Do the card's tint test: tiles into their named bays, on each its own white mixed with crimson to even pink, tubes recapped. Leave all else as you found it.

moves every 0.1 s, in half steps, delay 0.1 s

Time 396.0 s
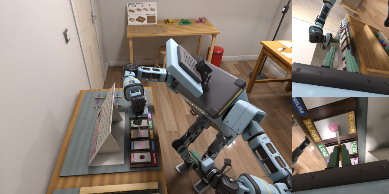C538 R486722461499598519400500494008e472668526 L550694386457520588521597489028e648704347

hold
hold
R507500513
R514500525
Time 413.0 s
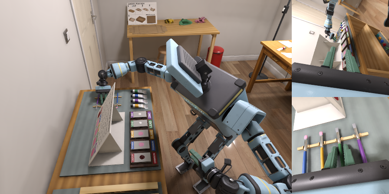C538 R418738528504571429400500494014e490688583 L550694386457520588521597489028e648704347

R500500500500500500496
hold
R500500500500500500497
hold
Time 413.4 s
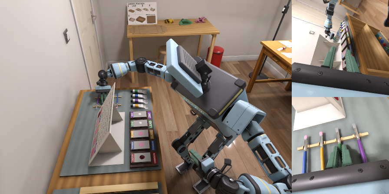C538 R418738528504571429400500494008e490688583 L550694386457520588521597489028e648704347

hold
hold
R500500500500500500497
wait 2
R500484500
R502464500
R510446501
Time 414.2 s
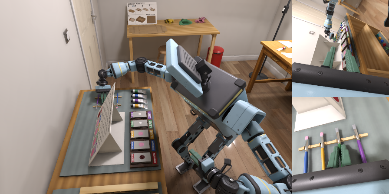C538 R418735528504571429400500494008e490687584 L550694386457520588521597489028e648704347

R524438502
R556444504
R591460507
R613466509
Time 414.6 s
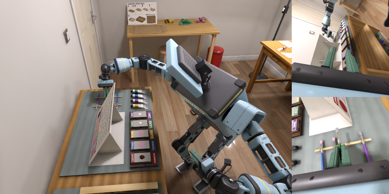C538 R427724529504571429400500494008e496685590 L550694386457520588521597489028e648704347

R621472508502500500500e594496567 Le500500500
R614478501506498500500
R602484492512498501500
R582494473528498500500
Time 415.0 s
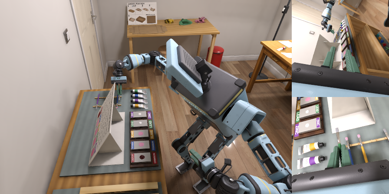C538 R451718530504573432400500494008e515683604 L551694386457520588521597489028e648704347

R565502457542500501500
R552506448548500502500
R548506448550500504500
R548504448550500504500
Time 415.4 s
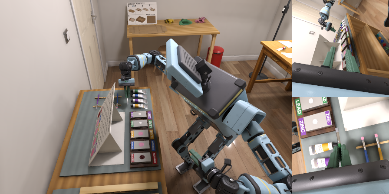C538 R465718520503591458400500494008e515682603 L550694386457520588521597489028e648704347

R546504448548500502500
R543502440544500502500
R539498431538502503500e402492399
R529494409524502502500
